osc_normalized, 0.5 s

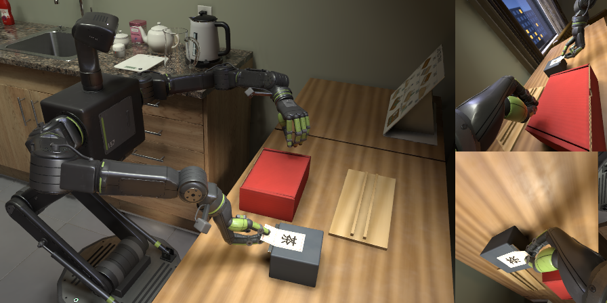R 678 -216 83, 86 46 -24, -26 -2 -97, 0, tips 15 41 124, 24 52 125, 6 52 125, -10 40 61, -21 40 55. L 634 140 139, 29 -36 -89, -57 68 -46, 0, tips 14 -39 123, 22 -48 125, 4 -50 125, -13 -51 122, -28 -53 110. Base. Camera 899 -929 755, -35 78 -51, 91 41 1

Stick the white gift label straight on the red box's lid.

[0.107, 0.017, 0.297, -0.041, 0.308, 0.002, 1.00, 0.000, 0.000, 0.000, -0.002, -0.006, -0.001, 0.000, 0.000, 0.000, -0.002, 0.008, -0.017, -0.003, 0.006, -0.014, 0.000, 0.000, 0.000, 0.000, 0.000, 0.000, 1.00, 0.000, 0.000, 0.000, 0.000, 0.000, 0.000, 0.000, 0.000, 0.000, 0.000, 0.000, 0.000, 0.000, 0.000, 0.000, 0.000, 0.000, 0.000]
